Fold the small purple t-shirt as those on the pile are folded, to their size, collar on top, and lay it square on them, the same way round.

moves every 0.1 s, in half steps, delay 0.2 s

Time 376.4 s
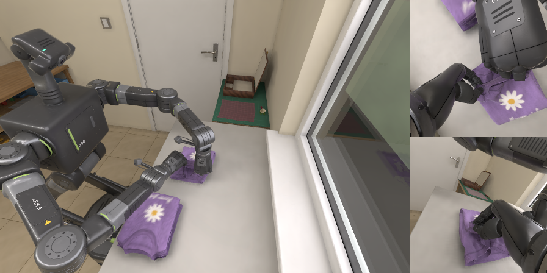C542 R468672396509583555555450567000t515540624i522551626m504549625r487547621l472549610e414629286 L497672389511578562513437577000t515455621i520442626m505443625r487450622l472447609e456616441

R496500506 L499498503
R494500507
hold
L497498503i499527487
hold
hold
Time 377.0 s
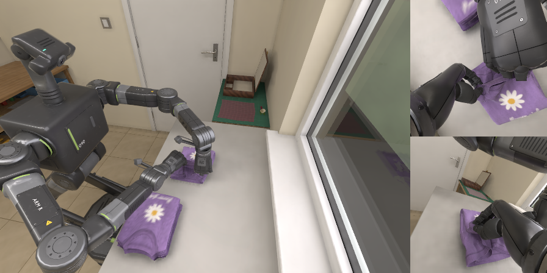C542 R467673396509583555555450567000t515540624i522551626m504549625r487547621l472549610e414630286 L497673390511578562513437577000t515455621i521442626m505443625r487450622l472447609e456616442

Lt506466479
R498498501 L497498499
R497500497501500497500e504484498 L497500497
R495504493e505474498 L497504493504502498500m500513494
R493506490502500499500 L495506489
R493508488504500500500e511454500 L491508484506500499500
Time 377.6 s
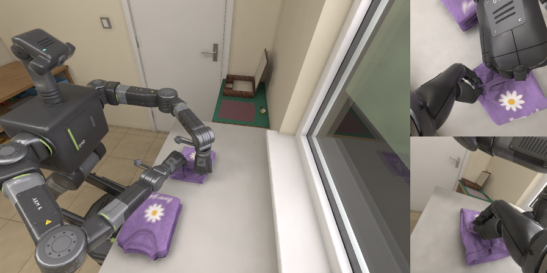C542 R467673395510583555554449567000t515540624i522551626m504549625r487547621l472549610e414627286 L497673389511577563513436576000t515455621i521442626m505443625r487450622l472447609e456616441

R493512484e514442502 L490512483506500499500
R494512481504500498500e513446505 L492512482505500498500
R493510484504500498500 L493510484505500498500
R493508488 L494508485505500498500
R494506492502500499500 L493506490504502498500
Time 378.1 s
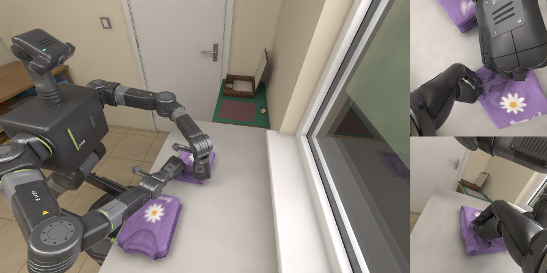C542 R466676391511580558554446565000t515540624i522551626m504549625r487547621l472549610e416616286 L495676384512574567513432572000t515455621i521442626m505444625r487450622l472447609e454617433

R496502495e497504497 L496502495502502499500
hold
hold
hold
hold
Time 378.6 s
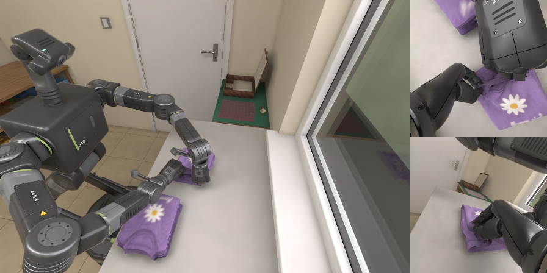C542 R466677389511580559554445564000t515540624i522551626m504549625r487547621l472549610e415617285 L495678382513572568513431571000t515455621i521442626m505444625r487450622l472447609e454618431

hold
R499498503
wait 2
R498498501t507541475 Li498527487
Rt505530484i497482491m501495496r500506501l499506501 Lt504477487i499519492m500506496r500495501l499496501
Rt502504497i499503499m500512500r499514501l498518501 Lt501502499i499500498m499493499r500484501l498485502
R499498503t500482501i500521500m500526502r499522501l499523500 Lt499523503i499486499m499485500r500481500l499481501
Rt500475501i499521500m500522500r500521500l501521499 Lt499527503i500483500m499483501r501485500l501481500
Rt500475502i499522499m500516499r501514499 Lt499526502i500483500m500486501r501490499
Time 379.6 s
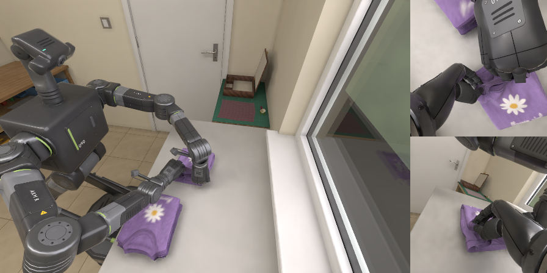C542 R466677389511580559554445564004t515540622i522557626m504561626r486560622l470564611e415616285 L495677382513572568513431571006t516460622i521439625m504437624r487436622l471435610e454618431

Rt500489500i499509499m500505498r501508499l502506499 Lt500511500i500493500m500494500r500493500l501493499
Rt500498500 Lt500502500i500499500
Ri500499500
Rl500501500
L498498501i500501500
R497498499498500501500 L497498499498500501500
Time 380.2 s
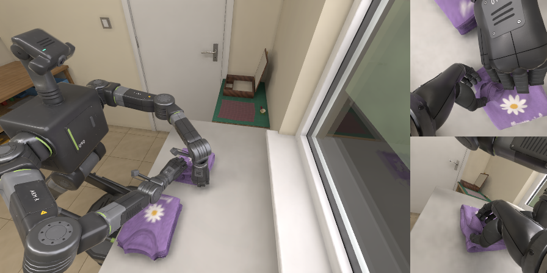C542 R466677389511580559554445564042t515518624i521575625m504576625r487575622l473577609e415616285 L495677382513572568513431571042t515482624i521424625m504425625r487425622l472422609e454618431

R496498495496500502500 L496498495496498502500
R496498491494500501500e496494495 L496498491492498501500
R494498487490500502500e495490493 L497498488490500502500
R493498484488500503500 L496496486486500504500
R495498483486500504500 L495496483484500503500
R494496481485500505500 L494494481481498502500
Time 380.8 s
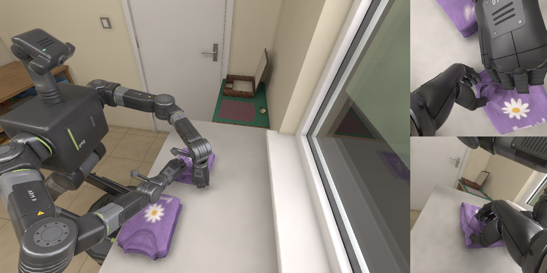C542 R465677386510583555554450567042t515518624i521575625m504576625r487575622l473578609e414613283 L494678380511576564514435575042t515482624i521425625m504425625r487425622l472422609e454619431

R491494480482500504500 L493496479480500504500
R491494480481500502500 L495494478480500504500e500502509
R493494479482500504500 L496492480479500503500e501500513
R494492485482500504500 L498490486479500503500
R496490495484500503500 L498490495480500504500
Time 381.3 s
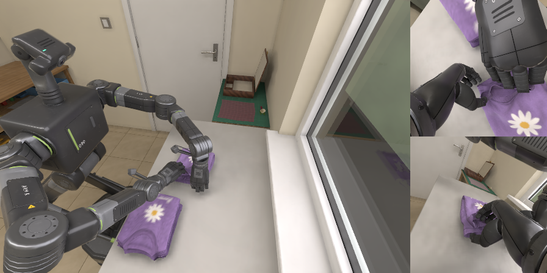C542 R464677379507591541556462574042t515518624i521575625m504576625r487575622l473578609e414602284 L493677373508586550515450585042t515482624i521425625m504425625r487425622l472422609e454619434

R494488501486500502500 L498488501482500504500
R495482504486500502500 L500482504482500504500
R496476506487500501500e515438533 L500478504484500503500
R496472506488500503500e512426543 L500472504486500502500
R494472507490498502500e505432537 L501472506487500501500
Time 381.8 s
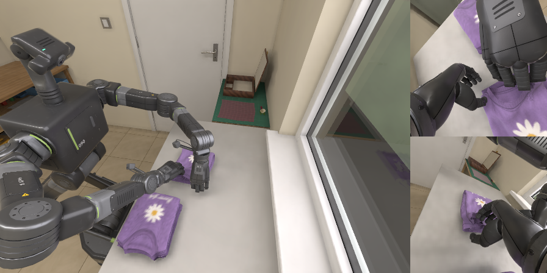C542 R463674377505596529557474578042t515518624i521575625m504576625r487575622l473578609e415591288 L493674371505594534516466593042t515482624i521425625m504425625r487425622l472422609e455621442

R496472506492500501500e504438538 L500470504490500502500
R497480503494500501500e505454535 L500480504495500502500
R499484503496500500500e502466525 L499482503494500501500
R498492501e504480518 L499492503
R498496501498500501500e500492511
